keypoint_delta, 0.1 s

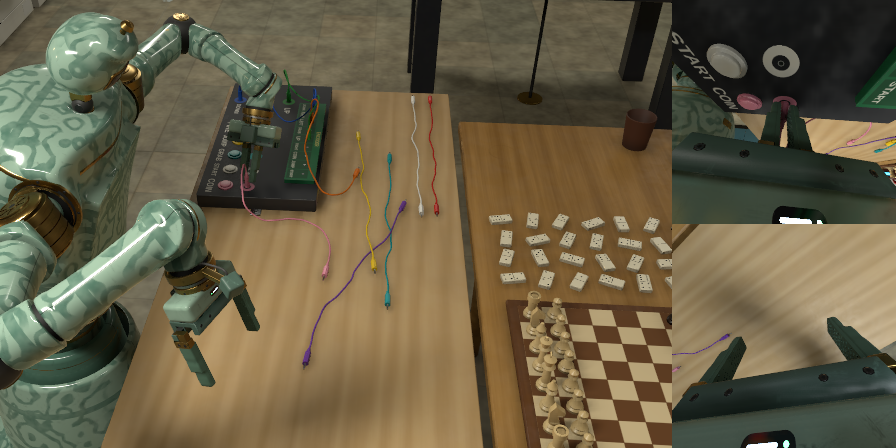R -147 847 816, 31 94 -15, -45 1 -89, 110. L -191 1022 1524, -15 85 -50, 95 -1 -31, 10. Base. Camera 1840, 0 60 80, 100 -1 0

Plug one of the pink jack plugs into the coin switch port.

R501500501500500499500500499 L500507499490502507509502500 B500500500
